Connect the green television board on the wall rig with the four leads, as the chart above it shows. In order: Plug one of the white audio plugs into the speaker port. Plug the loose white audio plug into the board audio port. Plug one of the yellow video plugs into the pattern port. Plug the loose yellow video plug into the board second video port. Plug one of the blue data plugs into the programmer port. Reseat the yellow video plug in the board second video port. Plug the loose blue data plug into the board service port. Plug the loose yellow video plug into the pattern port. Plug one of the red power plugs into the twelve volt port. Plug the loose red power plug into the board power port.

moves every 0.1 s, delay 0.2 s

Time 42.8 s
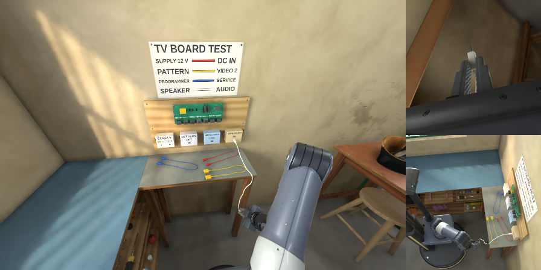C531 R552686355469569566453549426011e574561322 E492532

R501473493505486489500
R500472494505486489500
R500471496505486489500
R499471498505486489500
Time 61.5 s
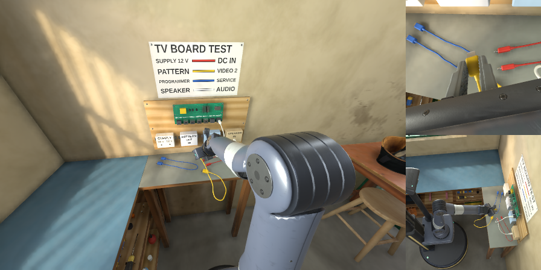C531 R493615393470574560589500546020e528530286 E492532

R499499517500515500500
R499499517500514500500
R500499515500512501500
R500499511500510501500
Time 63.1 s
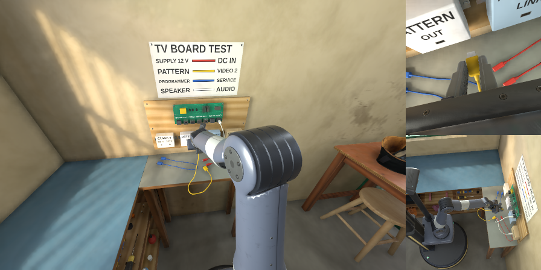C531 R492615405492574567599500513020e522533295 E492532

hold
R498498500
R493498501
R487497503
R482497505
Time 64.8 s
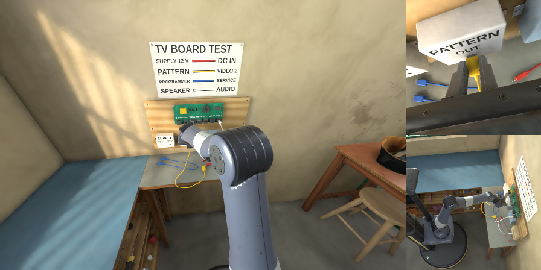C531 R479613414492575566599499513020e516538303 E492532

R501500507
R501500503
R501500501
R502500499
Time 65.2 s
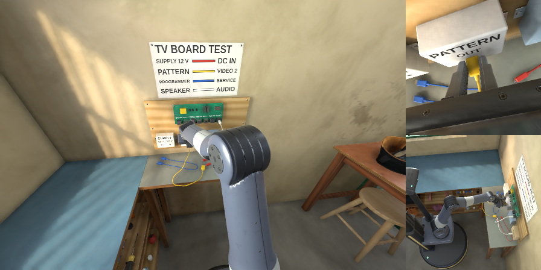C531 R479612414492575565599499513020e516538303 E492532

R502500499
hold
hold
R502500499
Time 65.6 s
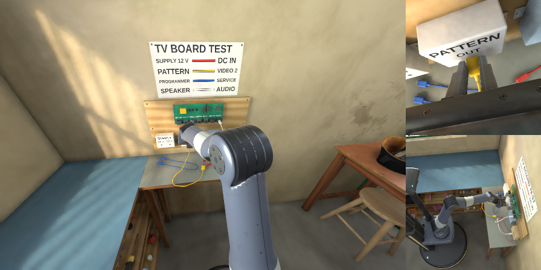C531 R480613413491574567599500513020e517537302 E492532

R502500498
hold
hold
R502500498499500500513
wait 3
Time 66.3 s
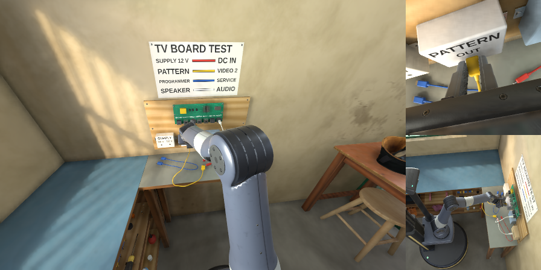C531 R480613413491574566599500513028e517537302 E492532

R501497498
R501494496
R501490489
R503487481
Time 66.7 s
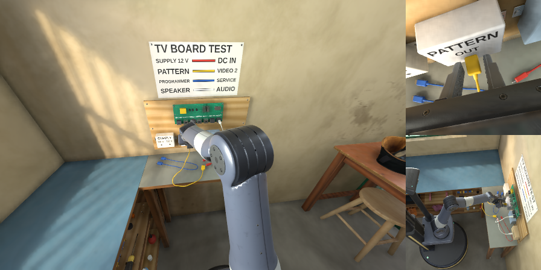C531 R480612413491575566599500513033e517537301 E492532

R507485473501501500509
R514488466
R522494462501503500500
R529502463501504500500
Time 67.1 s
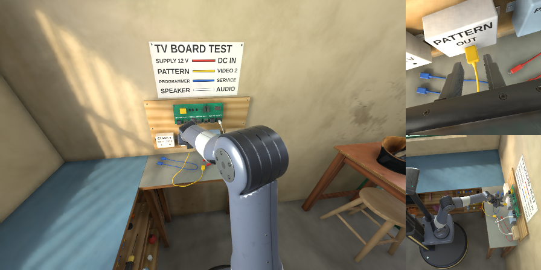C531 R482607404492574567599500512041e521532291 E492532

R530515469500505500500
R525529476500506500500
R520539481501505500500
R515542486501505500500
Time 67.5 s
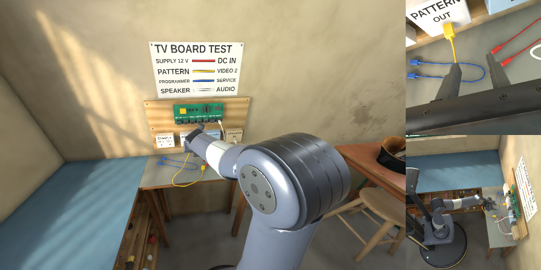C531 R493610389496573568600500506042e526529280 E492532

R511535490501504500500
R507524493
R504513496500502501500
R502505498
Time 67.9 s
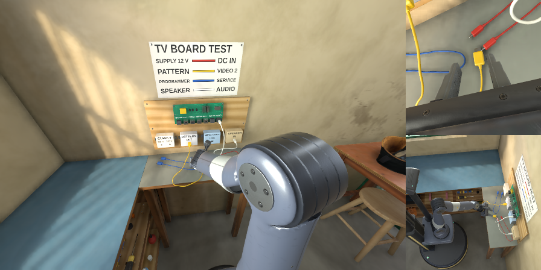C531 R499627384500572569600500500042e525530284 E492532

R501501499500500500500
hold
hold
R501502502500501500494
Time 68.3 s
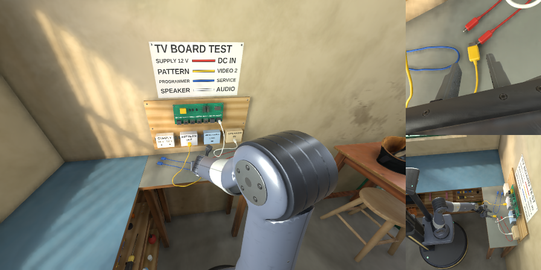C531 R500629383501572569600500499042e525530284 E492532

R500506505500502500500
R500510508499504500500
R500513511499504500500
R500513511500503500500
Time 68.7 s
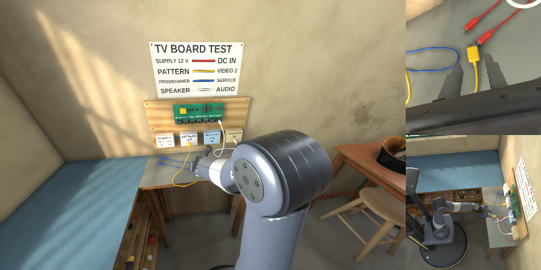C531 R500631384502572569600500497036e523531288 E492532

R501511510500502500500
R501509509
R502508508
R502506506
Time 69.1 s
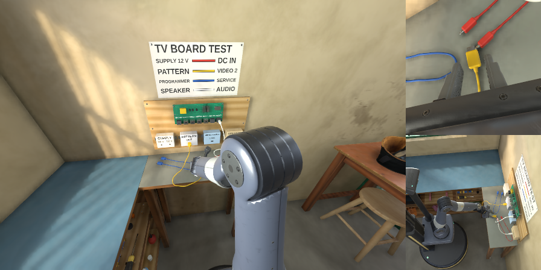C531 R500636389505573568600500493036e520533294 E492532

R501503504
hold
hold
hold
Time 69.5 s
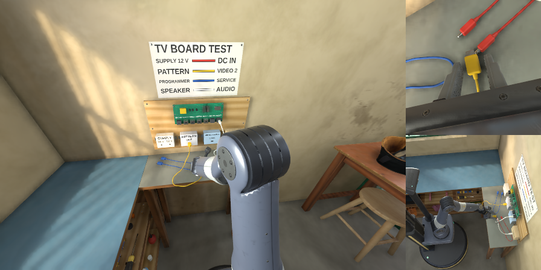C531 R500638391505573568600500493036e520534297 E492532

R500500499500500500464
hold
hold
hold
hold
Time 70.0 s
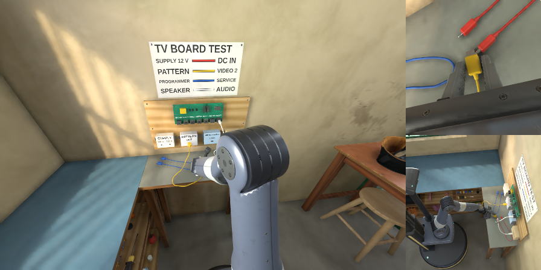C531 R500639391505573568600500493021e520534297 E492532

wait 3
R501496499
R501490497
R502482492
R502476487
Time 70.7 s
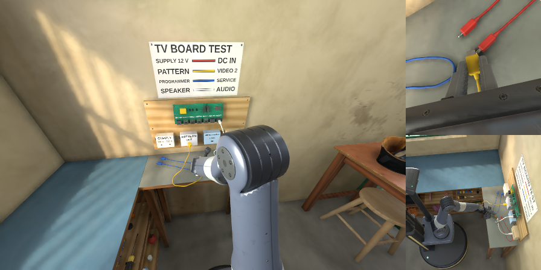C531 R500638391505573568600500493020e520534295 E492532

R503470480500498500500
R504466474500497500500
R505464471500497500500
R505462471500496500500
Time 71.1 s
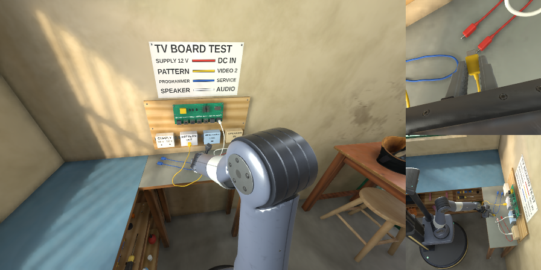C531 R501627384504573569600500494020e526529282 E492532

R504460477500496500500
R503458487499496500500
R501459501499496500500
R499462515500497500500
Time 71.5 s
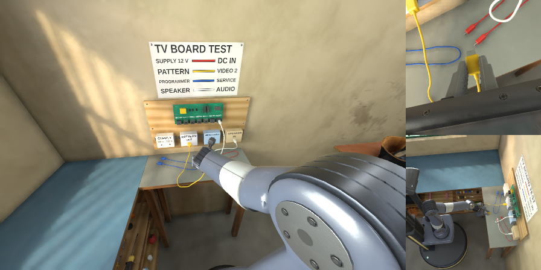C531 R502610374500572569600500500020e534527264 E492532

R497466528500497500500
R496472537500496500500
R496475542501496500500
R496476543501496500500
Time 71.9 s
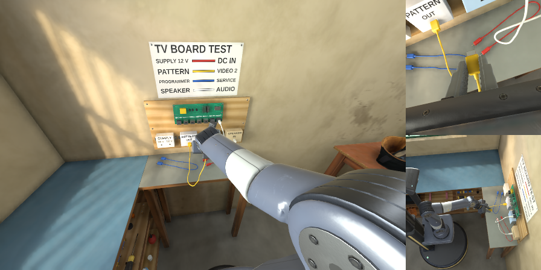C531 R501594382496573568600500505020e532527267 E492532

R496478540501496500500
R497481534501497500500
R498486525501498500500
R499491516
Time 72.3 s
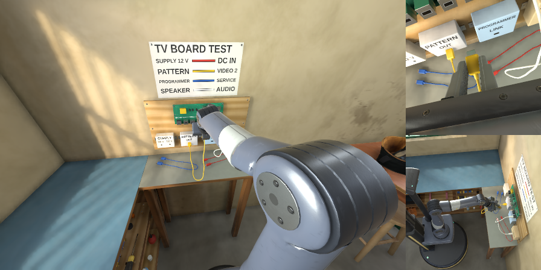C531 R499584400492573568599500512020e528529281 E492532

R500495507
R500498502
hold
hold
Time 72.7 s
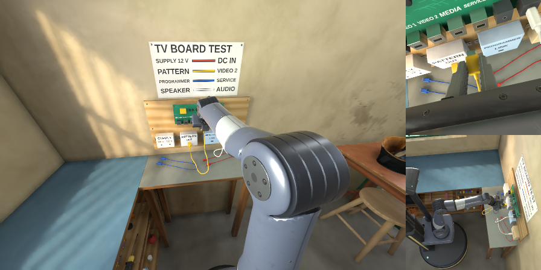C531 R499581406491573568599500513020e527530284 E492532

R498499500
R493498501
R487497503
R482496504
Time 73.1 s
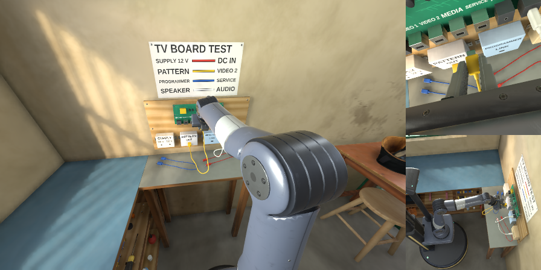C531 R497581406491572568599500513020e527530285 E492532

R479496505500499500500
R480495506
R486497506
R491498507
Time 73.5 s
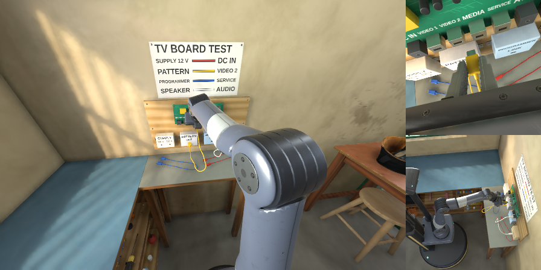C531 R489579408491573568599500513020e524531289 E492532

R496498507
R499499508
R500499508
R500500509
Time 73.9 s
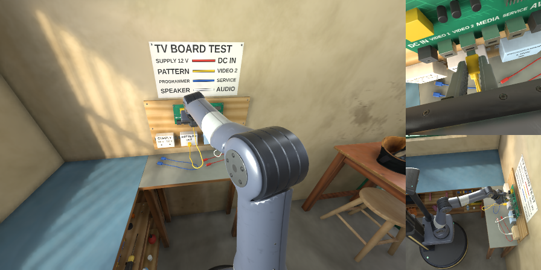C531 R486579412491573568599500514020e522532293 E492532

R499499510500500500500
R499499512
R499500512
R500500510
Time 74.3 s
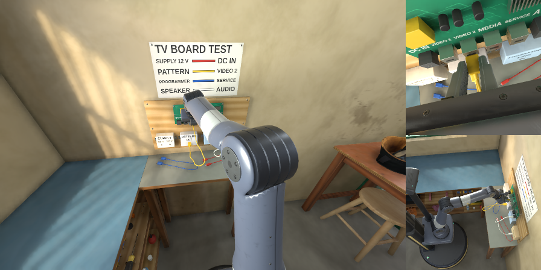C531 R485579415491574567599500513020e521534296 E492532

R500500507
R501500503
R501500500
R501499499
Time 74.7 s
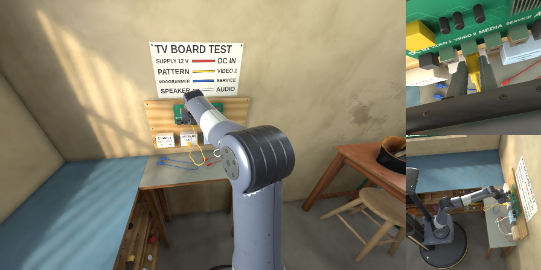C531 R485579414491574567599500514020e521534296 E492532

R501499499
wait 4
R502499499
hold
hold
R502499498500500500513
hold
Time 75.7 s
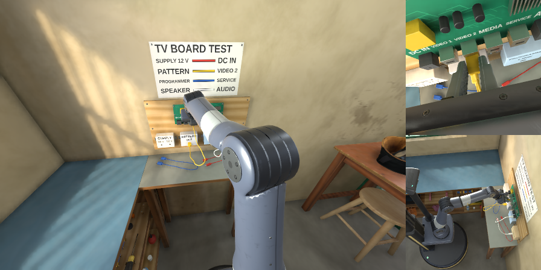C531 R486579414490573568599500514020e522533295 E492532

hold
hold
hold
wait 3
R500497498
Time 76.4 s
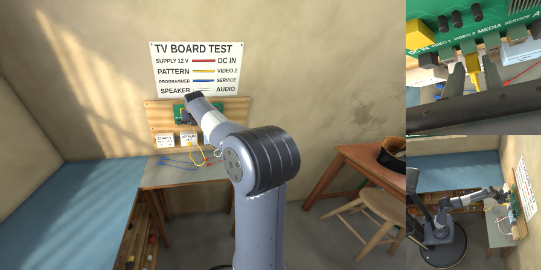C531 R486579414491573568599500514033e522533294 E492532

R501494496
R502491490
R503487483
R500488475500499500510
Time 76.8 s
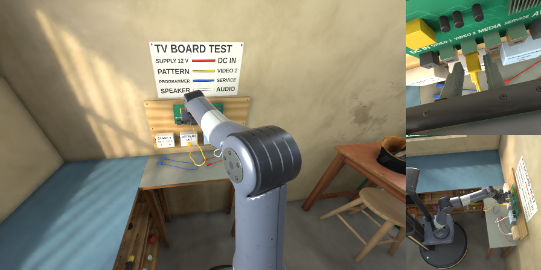C531 R486578413491573568599500514033e522532293 E492532

R494494469500497500500
R484504468500493500500
R472514471500488501500
R464524477501485501500
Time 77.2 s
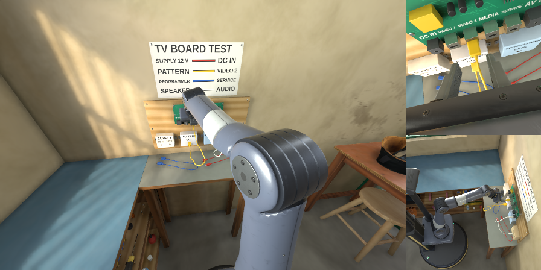C531 R484574402488573568599500517043e525529283 E492532

R462532483501484501500
R464536488500484501500
R466541493500484500500
R469543498501484500500
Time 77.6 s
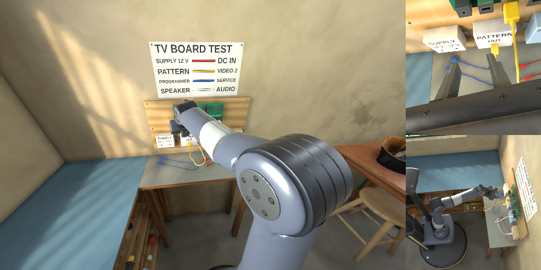C531 R469586392473572564592500538043e524529282 E492532

R471545502501484501500
R473545505501484501500
R475545507501484501500
R476544508501484501500
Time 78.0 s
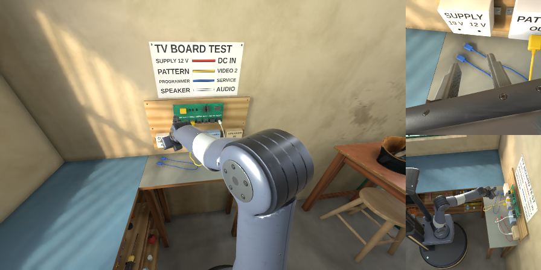C531 R455605392459571557581500559043e518533291 E492532

R478540507501486501500
R482534506501488501500
R488524504500491501500
R494512502500495501500
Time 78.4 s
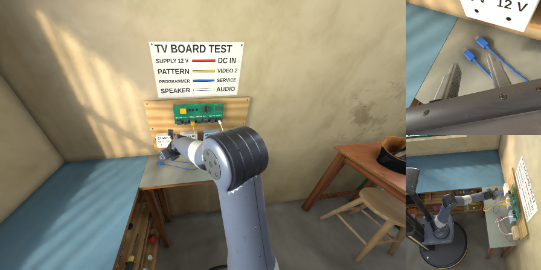C531 R445623395446570547566500575043e511540304 E492532

R498504500
hold
hold
R499502501500499500496
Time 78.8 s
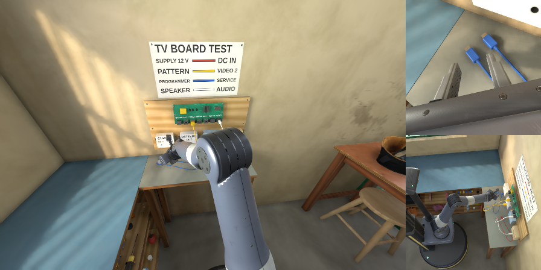C531 R442629396443569544561501579043e510542307 E492532

R497505502500497499500
R494510504500496499500
R492513505501496500500
R491514506500497500500
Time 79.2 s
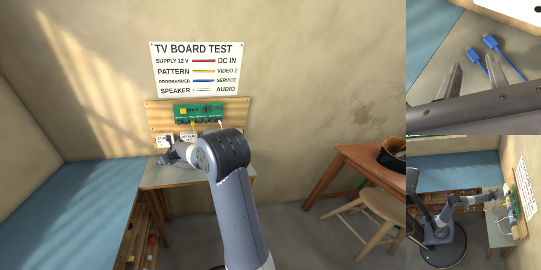C531 R441630396442570542559500581039e509543310 E492532

R492511505500498500500
R493509504
R494508503
R495505503
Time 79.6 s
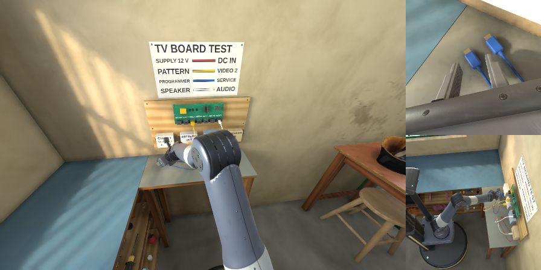C531 R437636399441570540556500583039e506548314 E492532

R497502502
hold
hold
R501499499500500500461
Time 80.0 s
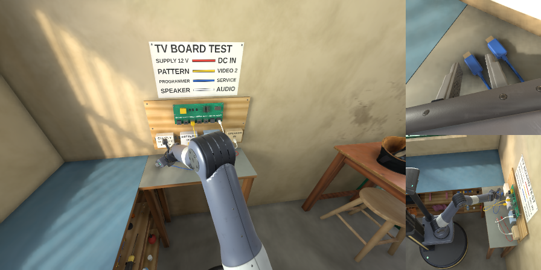C531 R435639400441570540556500583039e504549316 E492532

hold
hold
hold
hold
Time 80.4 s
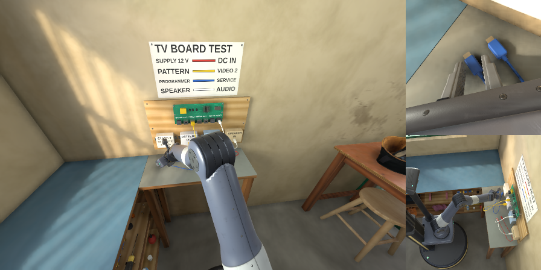C531 R435639400441570540556500583019e504549316 E492532

hold
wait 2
R501495498
R502489497
R506479494500502501500
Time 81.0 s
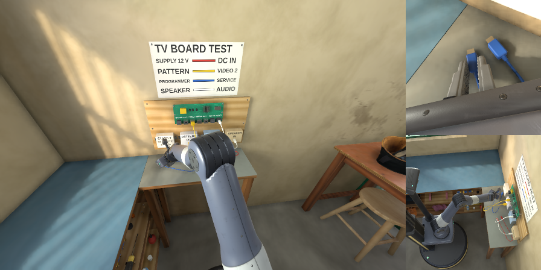C531 R435638400441570540556500583016e504549315 E492532

R511472492500504500500
R519464490500508500500
R525459488500511500500
R531456487500514500500
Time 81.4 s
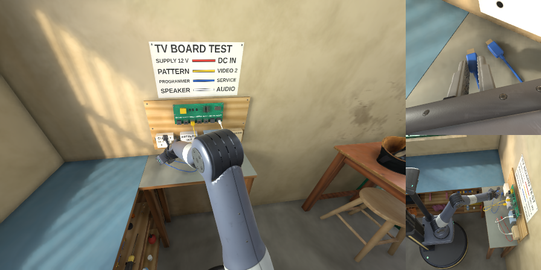C531 R440627397443570544561500579016e509542308 E492532

R534458488500515500500
R537461490500515500500
R542466492500516500500
R548477497500516499500
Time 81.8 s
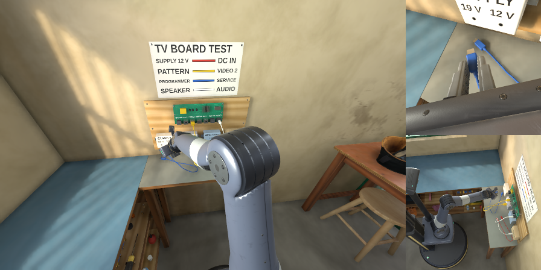C531 R454609392454569555576500565016e518533292 E492532

R552487502500516499500
R555495506499516500500
R556500508499516500500
R551507512500516499500
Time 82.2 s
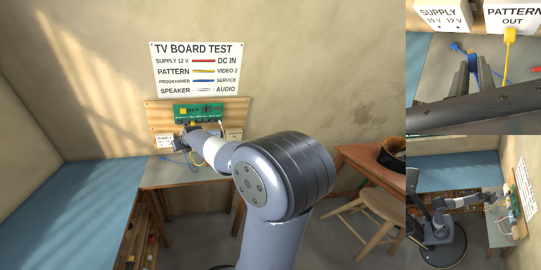C531 R475602393468570564589500545016e525529283 E492532

R543514516500516499500
R531522519500515500500
R519525520500513500500
R510522517500509500500
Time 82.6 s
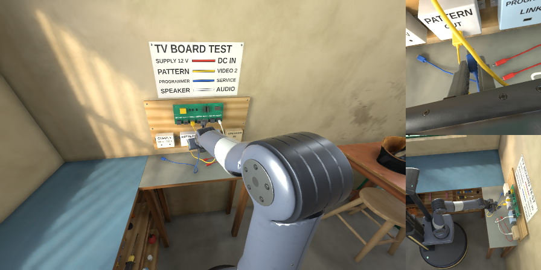C531 R493608399484570569597500523016e526530285 E492532

R504514511501506500500
R502507505
hold
hold
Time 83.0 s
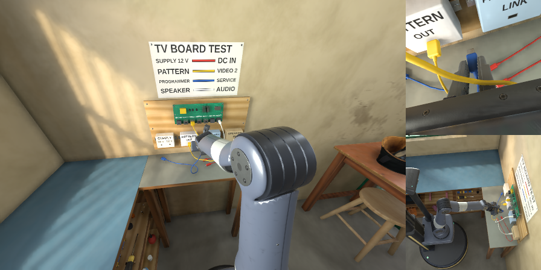C531 R496615404491570571599500513016e524532292 E492532

hold
R504499501
R508498502
R515497505
R520497507
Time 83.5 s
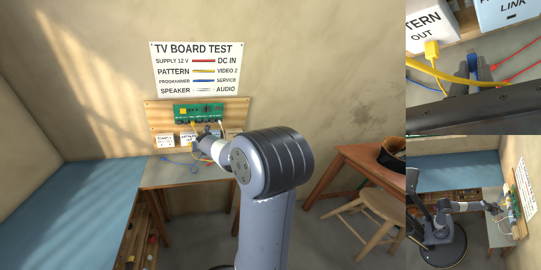C531 R498614405491570571599500513016e525532292 E492532

R523497508
R523497508
R523497508
R522497508
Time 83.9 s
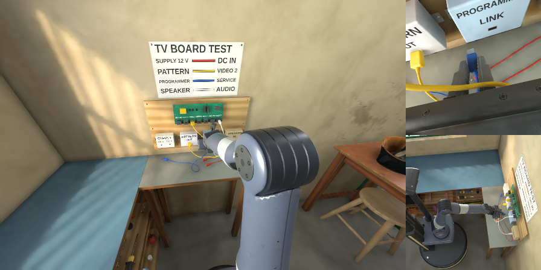C531 R507613408491570571599500513016e527532293 E492532

R518497508499501499500
R512498508
R505499509500500500500
R501500508
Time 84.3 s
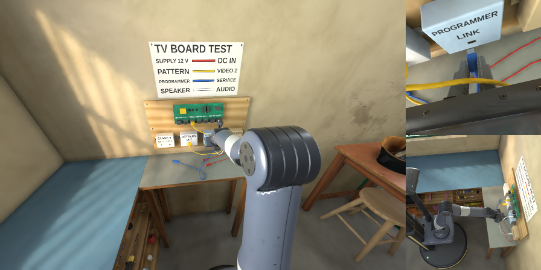C531 R514612412492571570599499513016e529533296 E492532

R500499508
R500499509
R500499510
R500499512
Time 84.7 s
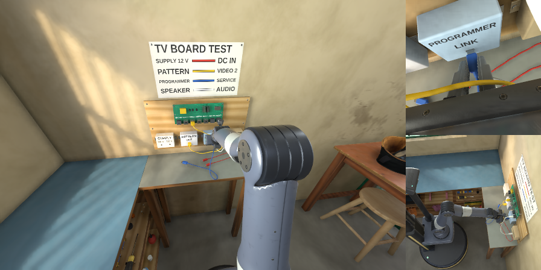C531 R514613416491571570599499513016e529534299 E492532

R500499512
R500499509
R501499505
R501499502
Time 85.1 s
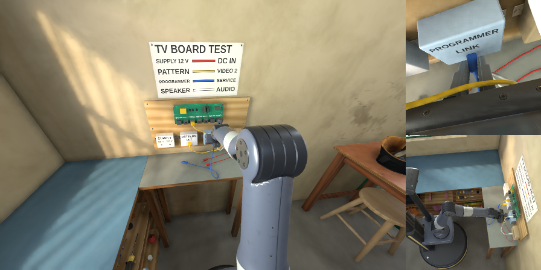C531 R514613417491572569599499513016e529535301 E492532

R501499499
R502499498
R502499498
hold
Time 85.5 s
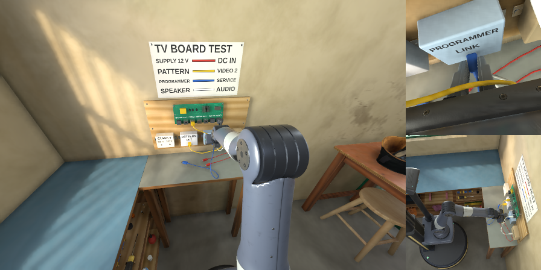C531 R514613417491571570599499513016e529534299 E492532

hold
R502499498500500500513
hold
hold
hold
